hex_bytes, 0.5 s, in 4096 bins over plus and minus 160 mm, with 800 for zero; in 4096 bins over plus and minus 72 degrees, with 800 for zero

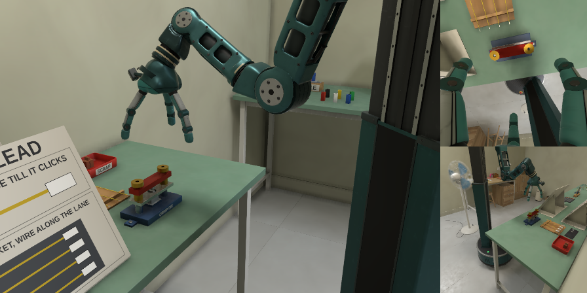R -133 294 934, 0 100 -1, 93 0 36, 148, tips 0 -85 153, 73 42 153, -73 42 153. Base. Camera 514, 0 34 94, 100 -1 0

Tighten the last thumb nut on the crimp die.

done
